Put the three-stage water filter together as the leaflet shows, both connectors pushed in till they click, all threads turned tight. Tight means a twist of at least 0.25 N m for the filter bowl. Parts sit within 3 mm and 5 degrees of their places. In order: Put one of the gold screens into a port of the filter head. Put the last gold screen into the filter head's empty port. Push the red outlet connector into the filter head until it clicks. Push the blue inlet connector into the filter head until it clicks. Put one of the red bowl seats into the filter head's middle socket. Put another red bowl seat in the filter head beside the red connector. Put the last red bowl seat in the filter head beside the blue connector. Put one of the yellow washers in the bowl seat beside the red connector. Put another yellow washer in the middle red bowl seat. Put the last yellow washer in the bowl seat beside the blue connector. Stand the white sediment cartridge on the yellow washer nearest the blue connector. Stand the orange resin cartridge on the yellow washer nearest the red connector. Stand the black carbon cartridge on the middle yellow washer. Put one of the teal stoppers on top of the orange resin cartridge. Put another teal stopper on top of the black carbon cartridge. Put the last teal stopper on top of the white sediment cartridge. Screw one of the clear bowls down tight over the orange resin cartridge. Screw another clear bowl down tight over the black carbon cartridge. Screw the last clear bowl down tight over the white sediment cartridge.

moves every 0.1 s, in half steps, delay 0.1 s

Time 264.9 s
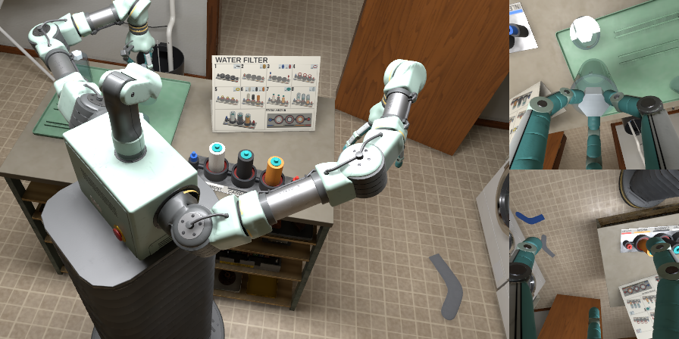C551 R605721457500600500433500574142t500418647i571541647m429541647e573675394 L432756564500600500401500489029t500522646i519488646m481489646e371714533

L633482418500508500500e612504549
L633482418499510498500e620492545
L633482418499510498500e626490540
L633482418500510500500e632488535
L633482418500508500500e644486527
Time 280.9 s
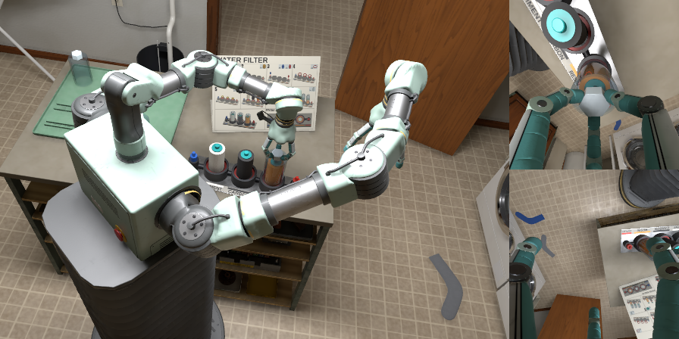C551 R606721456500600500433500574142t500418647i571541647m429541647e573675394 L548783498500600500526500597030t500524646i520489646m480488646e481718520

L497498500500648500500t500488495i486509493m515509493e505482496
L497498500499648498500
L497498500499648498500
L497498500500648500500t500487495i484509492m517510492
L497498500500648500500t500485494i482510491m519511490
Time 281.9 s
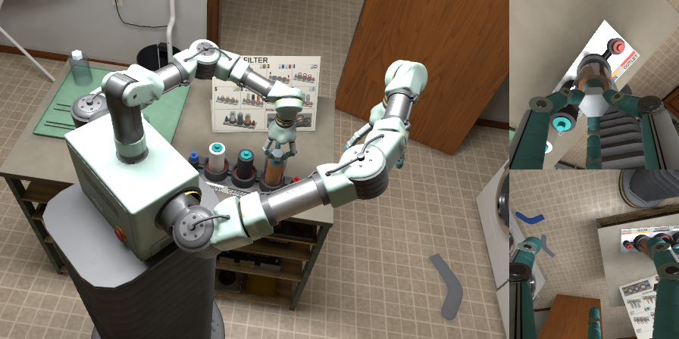C551 R606721456500600500433500574142t500418647i571541647m429541647e573675394 L548783498500600500570500428030t500523646i520488646m480488646e483707520

L497498500500648500500t500484493i481512490m522512489
L497498500500648500500t500488495i486509493m517509492
L497498500499648498500t500486494i484510492m519510491
L497498500499648498500t500485493i482511490m521511489
L497498500499648498500t500483492i480513489m523512487
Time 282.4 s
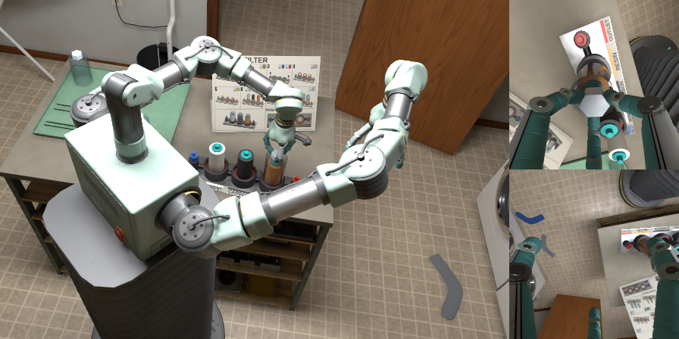C551 R606721456500600500433500574142t500418647i571541647m429541647e573675394 L548783498500600500486500401030t500523646i520488646m480488646e483705519

L497498500500648500500t500484493i482511490m521511489
L497498500500642500500t500483492i480512489m523512487
L497496500500604500500t500488495i486509493m517508492
L497496500500560500500t500486494i484510492m519509491
Lt500488495i486509493m516508492
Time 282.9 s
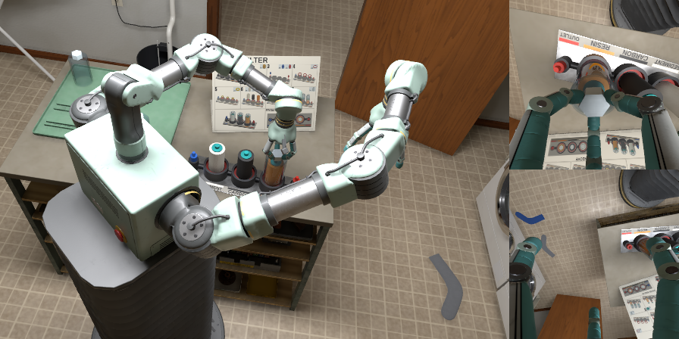C551 R606721456500600500433500574142t500418647i571541647m429541647e573675394 L548783498500600500411500454030t500523646i520488646m480488646e484702518

hold
Lt500486494i484510492m519509491
Lt500487495i486508493m517508492
Lt500490496i488507495m513506494
Lt500497499i496502499m505502499
Lt500501500i501500500m499500500
Lt500502500i502499500m498499500
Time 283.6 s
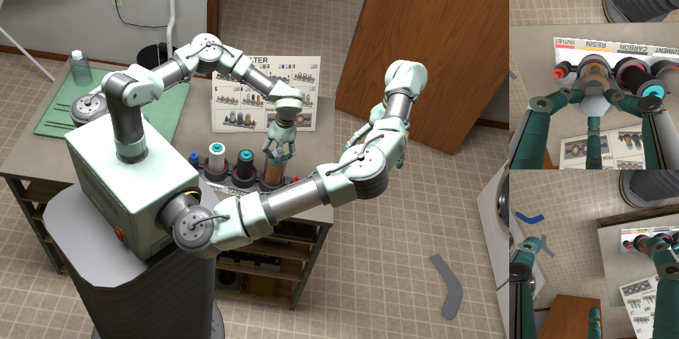C551 R606721456500600500433500574142t500418647i571541647m429541647e573675394 L548783498500600500407500463033t500525647i521488646m479488647e484702518

Lt500503500i503498500m498498500
Lt500503500i503498500m497498500
Lt500506500i505497500m494497500
hold
Li503498500
Li502499500
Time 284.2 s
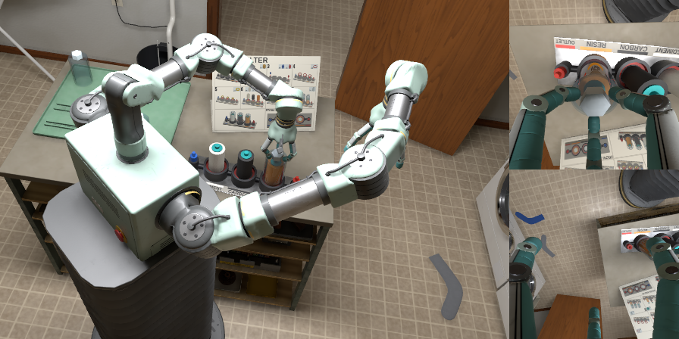C551 R606721456500600500433500574142t500418647i571541647m429541647e573675394 L549783498500600500407500464045t500532647i526485646m474485647e484702518

L494498500500498500500
L497498500500486500500
L497498500500466500500
L497498500500430500500e503520500
L496498501500396500500
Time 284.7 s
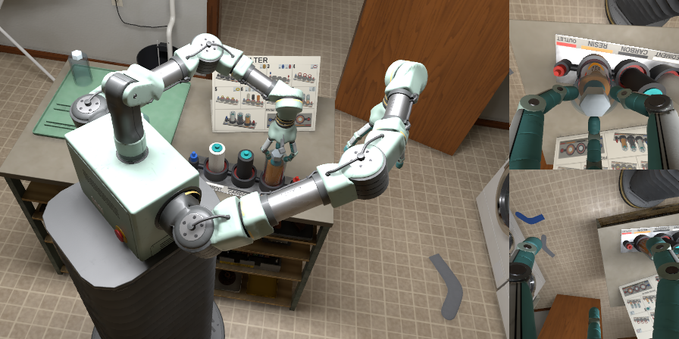C551 R606721456500600500433500574142t500418647i571541647m429541647e573675394 L549783498499600500411500454048t500533647i528484646m472484647e484702518

L496498501500372500500
L496498501502362499500
L494498500502358499500
L496498498502356499500
L496496498500356500500
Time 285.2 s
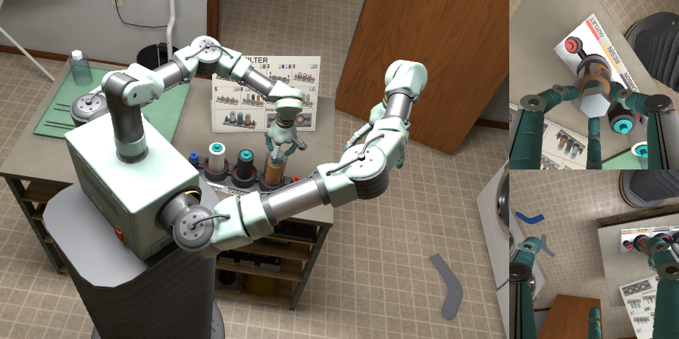C551 R606721456500600500433500574142t500418647i571541647m429541647e573675394 L548783498500600500486500401048t500533647i528484646m472484647e483705519

L496498501500356500500
L496498501500356500500
L496498501500356500500
L496498498500356500500
L496496498500356500500e501526502
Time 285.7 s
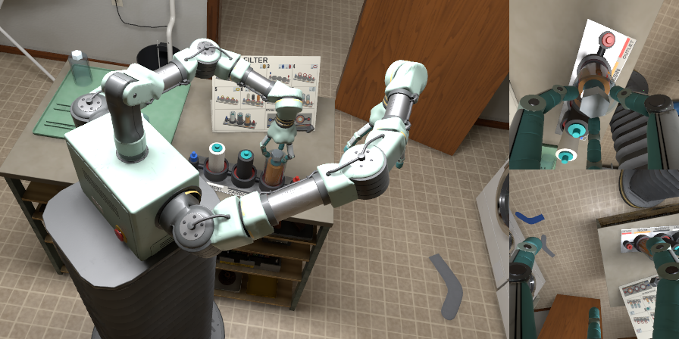C551 R606721456500600500433500574142t500418647i571541647m429541647e573675394 L548783498500600500575500434048t500533647i528484646m472484647e483708520

L496498498500356500500
L497498500500356500500
L497496500500356500500
L497496500501356502500
L494498500501356502500
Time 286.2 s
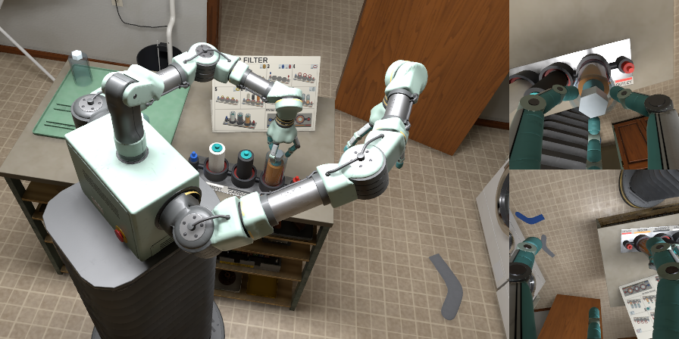C551 R606721456500600500433500574142t500418647i571541647m429541647e573675394 L549783498500600499597500525048t500533647i528484646m472484647e482712520

L494498500501356502500
L497498500502356499500e500534497
L497498500502356499500
L497498500502356499500
L496498501500356500500
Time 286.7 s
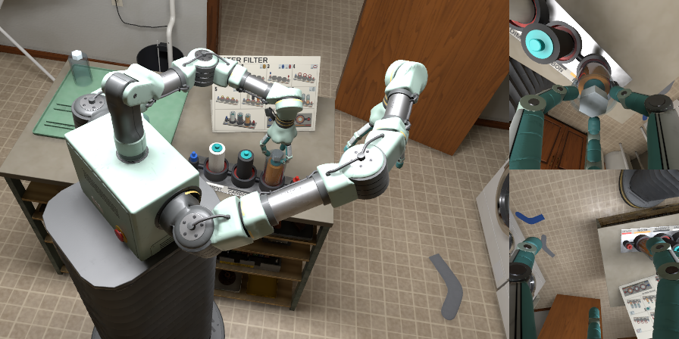C551 R606721456500600500433500574142t500418647i571541647m429541647e573675394 L548783498500600500533500594048t500533647i528484646m472484647e481718520

L496498501500356500500
L494498500500356500500
L496496498500356500500
L496498498500362500500
L497496500500398500500
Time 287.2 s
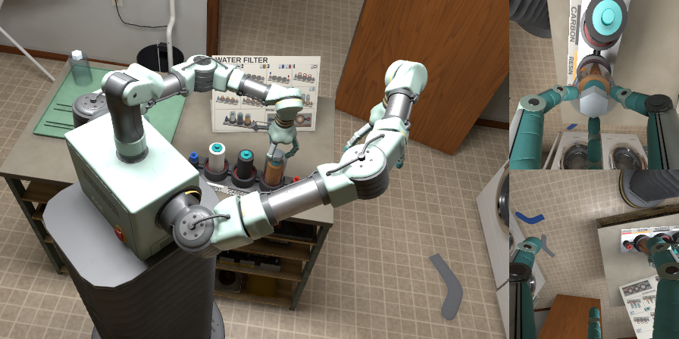C551 R606721456500600500433500574142t500418647i571541647m429541647e573675394 L548783498500600500448500586048t500533647i528484646m472484647e481722520

L497498500
hold
hold
hold
hold
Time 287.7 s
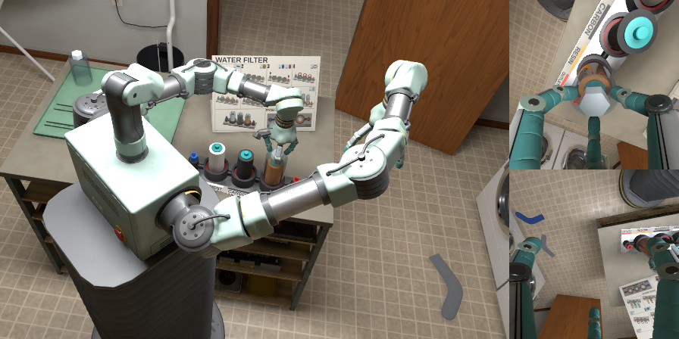C551 R606721456500600500433500574142t500418647i571541647m429541647e573675394 L548783498500600500422500563048t500533647i528484646m472484647e481725520

Lt500495500i497502500m504502500
Li496502500m505503500
Lt500495500i496502500
Lt500495500i496502500m505503500
Lt500495500i496502500m505503500
Lt500495500i496502500m505503500
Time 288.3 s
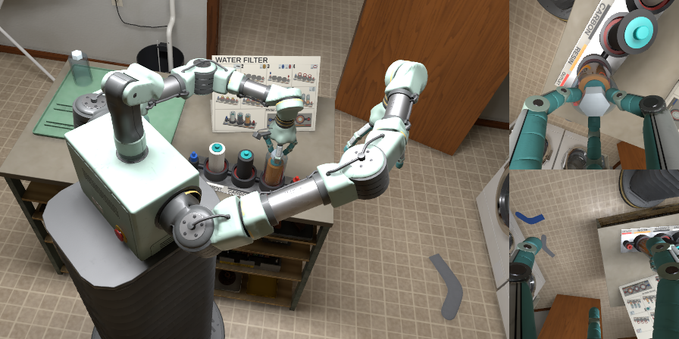C551 R606721456500600500433500574142t500418647i571541647m429541647e573675394 L548783498500600500422500563036t500526647i523487646m478487647e481725520

Lt500500499i496502500m505503499
Lt500495498i496503498m505503497
Lt500488495i488507494m513508493
Lt500482493i481511490m520512489
L494496500500506500500t500481492i479512489m522512488
L496496498500544500500
L496496498500588500500
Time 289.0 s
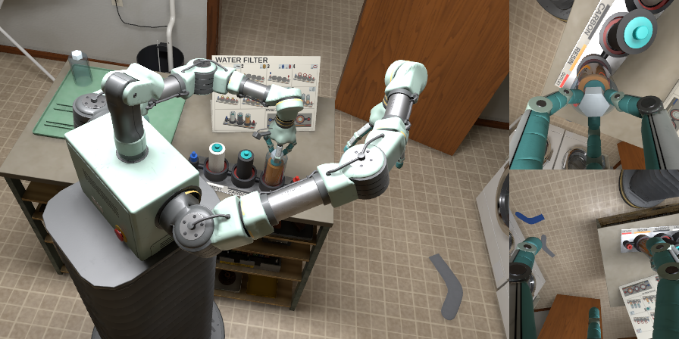C551 R606721456500600500433500574142t500418647i571541647m429541647e573675394 L548783498500600500426500567030t500523646i520488646m481489646e481724520

L497496500499622498500
L497496500499640498500
L497496500499646498500e503478500
L497496500500648500500
L497496500500648500500
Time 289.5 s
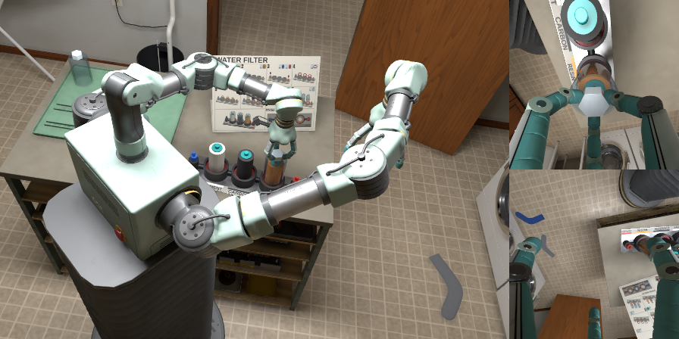C551 R606721456500600500433500574142t500418647i571541647m429541647e573675394 L548783498500600500496500600030t500523646i520488646m481489646e481720520

L497496500500648500500
L496496501499648498500
L496496501499648498500
L496496501499648498500i480514489m521513488
L496496501500648500500
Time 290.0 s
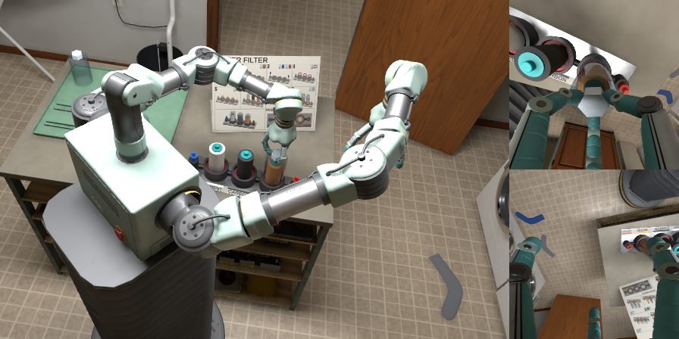C551 R606721456500600500433500574142t500418647i571541647m429541647e573675394 L548783498500600500587500548030t500523646i520487646m481489646e482714520

L497496500500648500500
L497496500500648500500
L497496500499648498500
L497496500499648498500
L497496500499648498500
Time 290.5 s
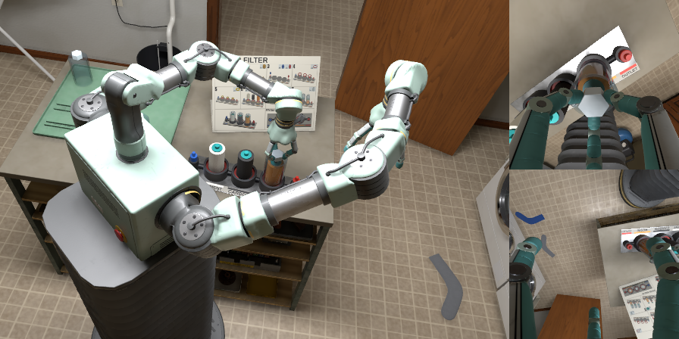C551 R606721456500600500433500574142t500418647i571541647m429541647e573675394 L548784498500600500588500452030t500523646i520487646m480489646e482709520

L498496501500648500500
L498496501500650500500
L497496500500650500500e503496495
L497496500499648498500
L497496500499648498500
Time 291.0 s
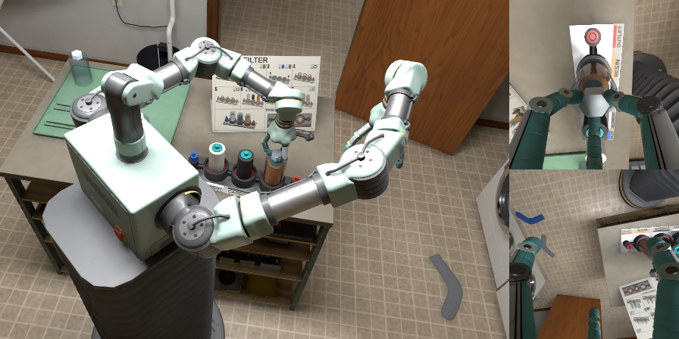C551 R606721456500600500433500574142t500418647i571541647m429541647e573675394 L548784498499600500516500401030t500523646i520487646m480489646e483706519

L497496500499648498500
L497496500500648500500
L497496500500648500500
L497496500500642500500i482514489m523512488
L497496500499604498500
